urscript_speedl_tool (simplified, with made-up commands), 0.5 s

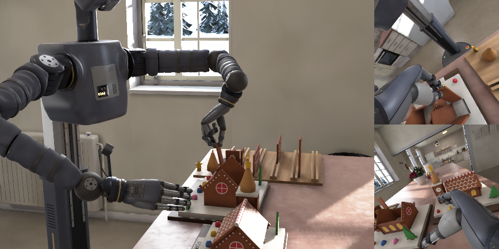R -53 455 1210, 57 44 69, 81 -20 -55, 96, tips 15 -12 123, 21 106 124, 4 106 125, -13 107 122, -28 104 102. L 95 415 1575, 17 97 -17, 97 -19 -14, 1, tips 15 -38 125, 24 -54 126, 7 -55 125, -10 -43 56, -22 -41 51. Base. Camera 1480, 0 22 98, 100 2 0

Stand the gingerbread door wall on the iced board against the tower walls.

right: speedl(in_tool([0.000, 0.000, 0.000, 0.00, 0.00, 0.00]), a=5)
right: rq_move(0)
right: set_thumb([0.000, 0.000, 0.000])
right: set_index([0.000, 0.000, 0.000])
right: set_middle([0.000, 0.000, 0.000])
right: set_ring([0.000, 0.000, 0.000])
right: set_little([0.000, 0.000, 0.000])
left: speedl(in_tool([-0.032, 0.031, 0.014, 0.20, 0.26, 0.06]), a=5)
left: rq_move(255)
left: set_thumb([0.000, 0.000, 0.000])
left: set_index([0.000, 0.000, 0.000])
left: set_middle([0.000, 0.000, 0.000])
left: set_ring([0.000, 0.000, 0.000])
left: set_little([0.000, 0.000, 0.000])
set_base([0.000, 0.000, 0.000])
